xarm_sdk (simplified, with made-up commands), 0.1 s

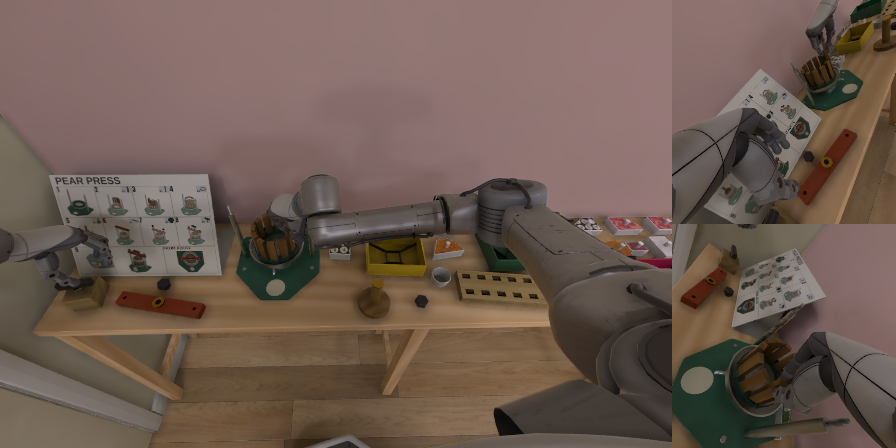R 656 -32 1001, 17 -8 -98, 70 71 6, 0, tips 17 40 134, 18 61 135, 7 48 68, -11 46 60. L 607 402 1057, 0 0 -100, -72 70 0, 48, tips 13 -18 134, 24 -83 136, 6 -83 135, -11 -84 131. Base. Head -15 48. Camera 133 -18 1598, 64 -17 -75, -26 -97 0
right.set_servo_cartesian([656.3, -31.7, 1000.5, 176.3, 10.5, 134.6])
right.set_gripper_position(0)
right.move_thumb(16.9, 40.1, 133.8)
right.move_index(17.7, 61.3, 135.4)
right.move_middle(7.2, 48.5, 67.9)
right.move_ring(-10.7, 46.4, 59.9)
left.set_servo_cartesian([606.5, 401.7, 1057.0, 179.9, -0.2, -134.1])
left.set_gripper_position(396)
left.move_thumb(13.3, -18.4, 134.0)
left.move_index(24.5, -82.8, 135.7)
left.move_middle(6.3, -83.1, 135.0)
left.move_ring(-11.2, -83.8, 131.3)
base.move(0.0, 0.0, 0.0)
head.move(-15.1, 48.1)

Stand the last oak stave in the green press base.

right.set_servo_cartesian([656.7, -31.4, 994.8, 175.7, 10.6, 134.5])
right.move_thumb(21.8, 73.1, 117.8)
right.move_index(23.9, 28.6, 117.7)
right.move_middle(7.1, 48.2, 68.0)
right.move_ring(-10.6, 46.2, 60.1)
left.set_servo_cartesian([606.5, 401.7, 1057.0, 179.9, -0.1, -134.1])
left.set_gripper_position(397)
left.move_thumb(13.4, -18.0, 133.6)
left.move_middle(6.3, -83.3, 135.0)
left.move_ring(-11.3, -84.4, 131.3)
base.move(-0.2, -0.1, 0.0)
head.move(-14.9, 48.0)
